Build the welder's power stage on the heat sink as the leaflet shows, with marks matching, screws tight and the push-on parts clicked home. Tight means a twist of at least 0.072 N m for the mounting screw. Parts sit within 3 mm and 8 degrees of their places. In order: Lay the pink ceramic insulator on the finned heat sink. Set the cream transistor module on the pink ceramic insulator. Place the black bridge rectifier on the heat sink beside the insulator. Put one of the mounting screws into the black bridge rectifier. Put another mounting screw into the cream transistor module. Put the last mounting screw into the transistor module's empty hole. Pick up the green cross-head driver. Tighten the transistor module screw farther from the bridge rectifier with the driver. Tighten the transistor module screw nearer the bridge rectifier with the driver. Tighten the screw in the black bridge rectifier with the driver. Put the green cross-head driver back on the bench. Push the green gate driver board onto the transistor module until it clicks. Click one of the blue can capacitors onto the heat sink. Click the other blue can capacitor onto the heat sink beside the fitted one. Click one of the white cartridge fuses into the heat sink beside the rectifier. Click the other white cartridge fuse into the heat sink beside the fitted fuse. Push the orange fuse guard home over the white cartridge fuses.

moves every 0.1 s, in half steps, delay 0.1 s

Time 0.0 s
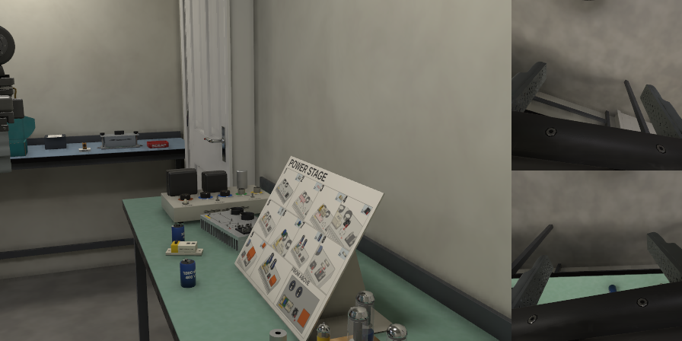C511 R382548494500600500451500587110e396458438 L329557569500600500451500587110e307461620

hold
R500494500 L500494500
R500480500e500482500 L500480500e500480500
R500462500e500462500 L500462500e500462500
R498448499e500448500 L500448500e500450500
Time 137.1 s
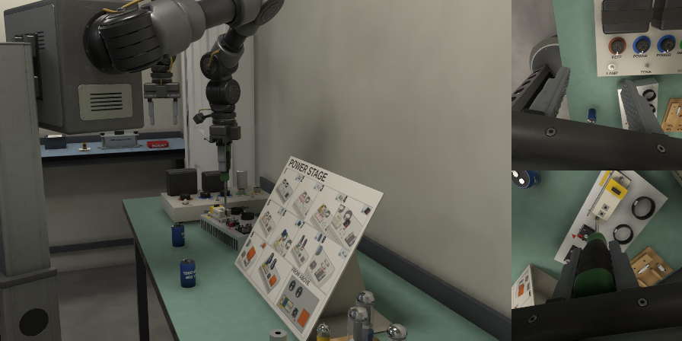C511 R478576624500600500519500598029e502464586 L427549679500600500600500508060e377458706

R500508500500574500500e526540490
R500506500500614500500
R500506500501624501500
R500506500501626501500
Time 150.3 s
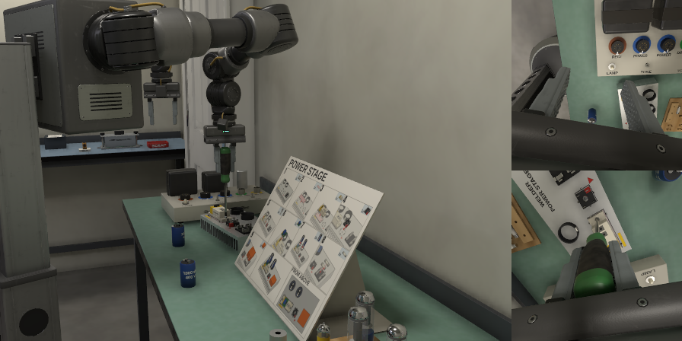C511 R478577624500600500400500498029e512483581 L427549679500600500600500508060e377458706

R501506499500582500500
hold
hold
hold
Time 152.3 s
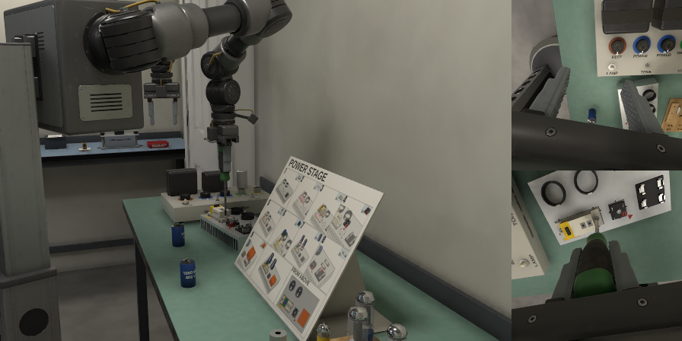C511 R478576625500600500549500413029e507471583 L427549679500600500600500508060e377458705

R499498499500374500500
R499498499500374500500e477470510
R499500499500374500500
R500498500501374499500e496492501
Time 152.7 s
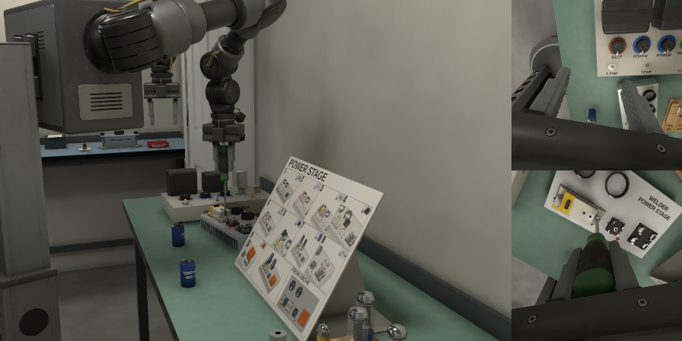C511 R478576625500600500598500478029e503466585 L427549679500600500600500508060e377458706

R500500497500374500500
R501500499500376500500e507506496
R503500497500374500500
R500498500500374500500e501502499
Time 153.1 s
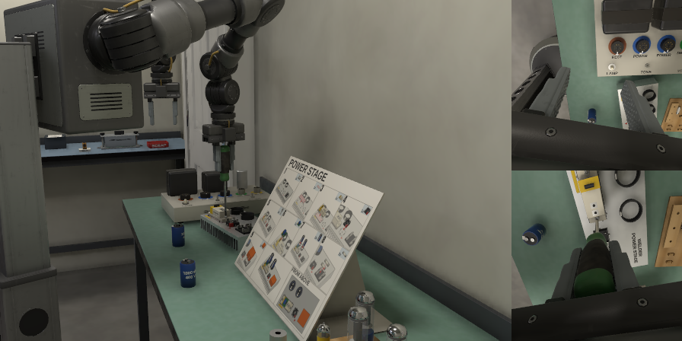C511 R478576624500600500576500566029e502464585 L427549679500600500600500508060e377458706

R500500497500378500500
R499506499500400500500
R501510499500438500500e506514500
R500510500500508500500e517532495
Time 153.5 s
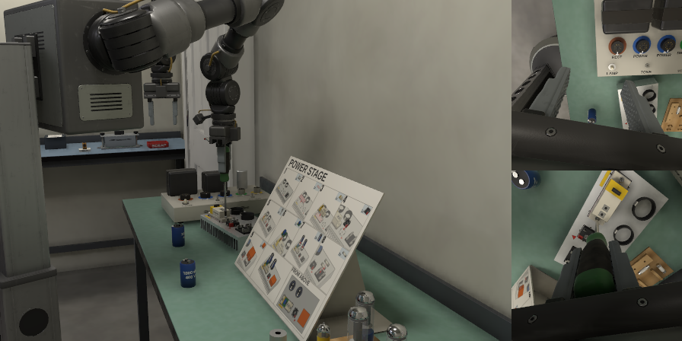C511 R478577624500600500519500598029e502464586 L427549679500600500600500508060e377458705

R500508500500572500500e526540490
R500506500500612500500e522538491
R500506500501624501500
R500506500501628501500
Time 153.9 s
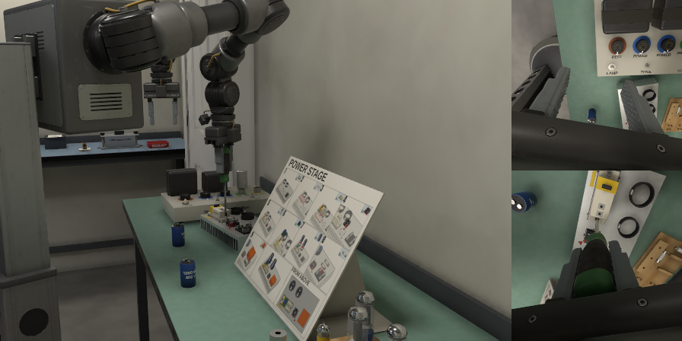C511 R478577624501600500570500571029e506471584 L427549679500600500600500508060e377458706

R500506500501628501500
R501506501501628501500e512528495
R501506501501626501500
R501506501500626500500
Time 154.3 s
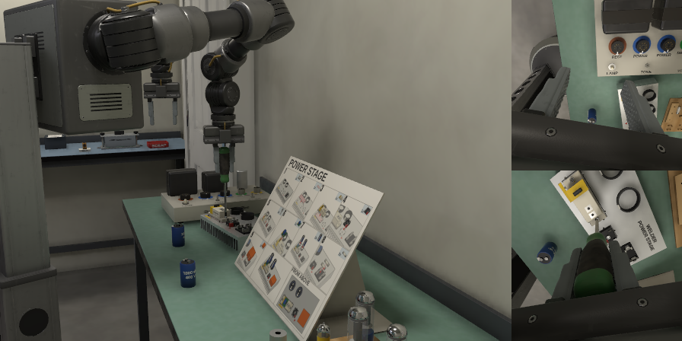C511 R478577625500600500600500497029e509476582 L427549679500600500600500508060e377458706

R500506500500628500500e507524496
R501506501500626500500
R501506501501626501500e509522495
R501506501501628501500
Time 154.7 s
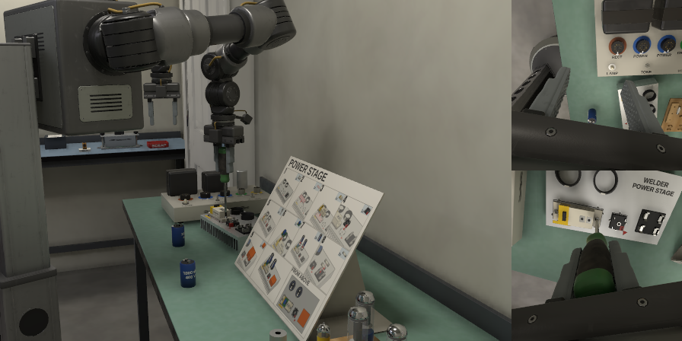C511 R478577625501600500573499432029e510479582 L427549679500600500600500508060e377458705

R501506499501628501500
R500506500500626500500e507522496
R503506500500626500500e500502500
R503506500500626500500
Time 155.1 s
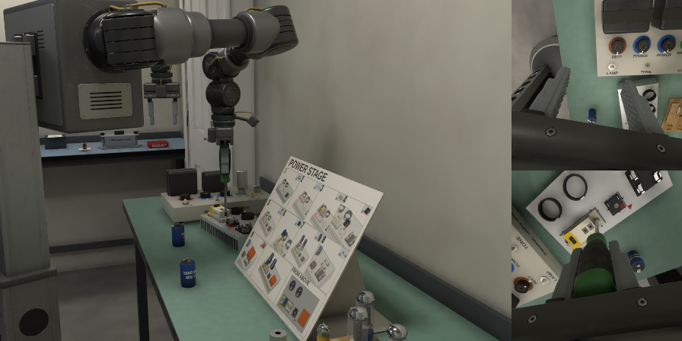C511 R478577625500600500489500401029e511483581 L427549679500600500600500508060e377457706

R501506499500628500500e503502497
R501506499500628500500e500502500
R501506499500626500500
R501506499500626500500e500500500
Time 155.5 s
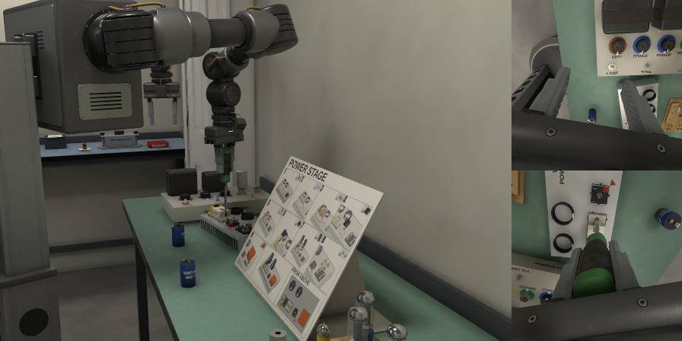C511 R478577625500600500420500441029e511483581 L427549679500600500600500508060e377458706

R501506499500626500500e501502499
R501506499500626500500
R500506497500620500500
R501506499500582500500
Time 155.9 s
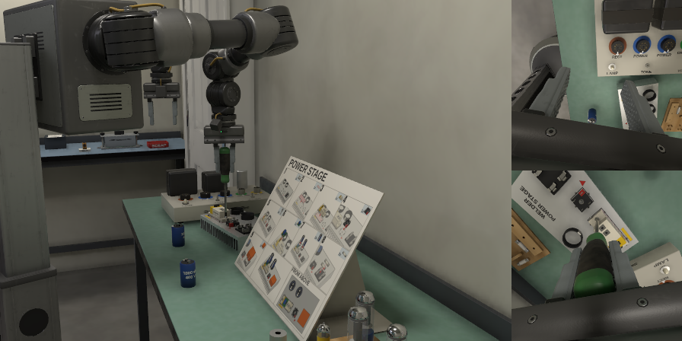C511 R478577625500600500401500517029e512485580 L427549679500600500600500508060e377458705

hold
R501506499500510500500
hold
hold
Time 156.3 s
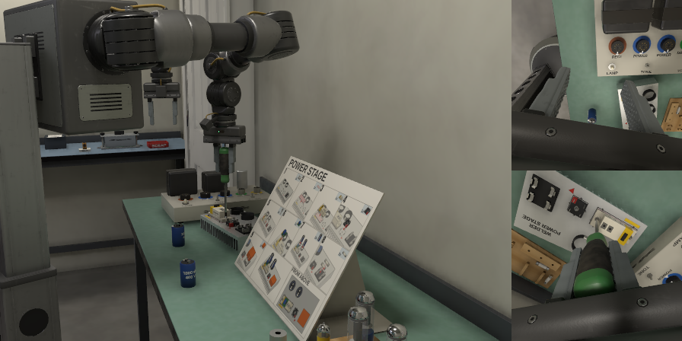C511 R478577624500600500406500533029e513486580 L427549679500600500600500508060e377458705

R500498500500482500500e499486501
R500492500500458500500
R500490500500422500500
R500494500501396499500
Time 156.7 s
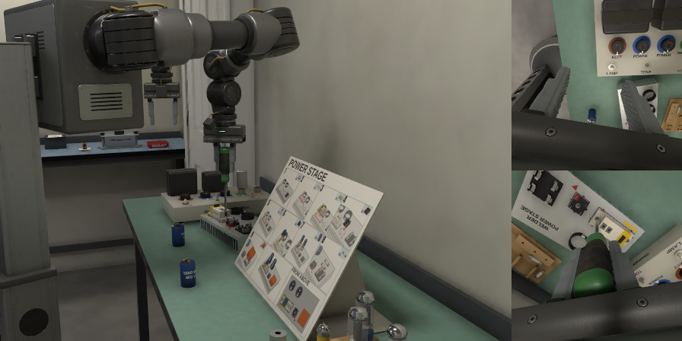C511 R478576625500600500400500508029e512483580 L427549679500600500600500508060e377458706

R500498500501380499500e491472505
R499498501500374500500
R499498501499374499500
R499498501500374500500
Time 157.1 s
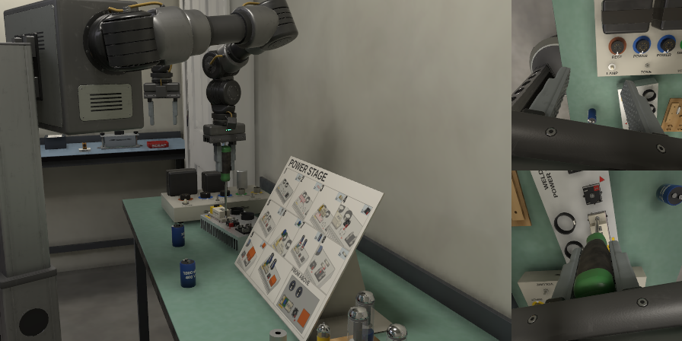C511 R478576625500600500426500433029e510478581 L427549679500600500600500508060e377458705

R500500500500374500500e490474507
R500500500500374500500
R500498500500374500500
R497500500500374500500e484474509
